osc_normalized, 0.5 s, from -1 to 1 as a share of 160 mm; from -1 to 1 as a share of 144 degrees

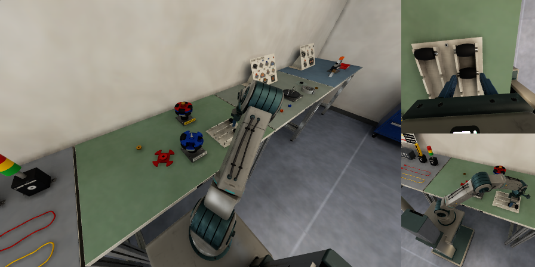R 376 -497 60, 0 -1 -100, -100 1 0, 54. Base. Camera -11 100 634, 58 -44 -69, -60 -80 0

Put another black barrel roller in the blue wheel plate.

[0.001, -0.001, -0.091, 0.000, 0.000, 0.000, 0.02, 0.000, 0.000, 0.000]
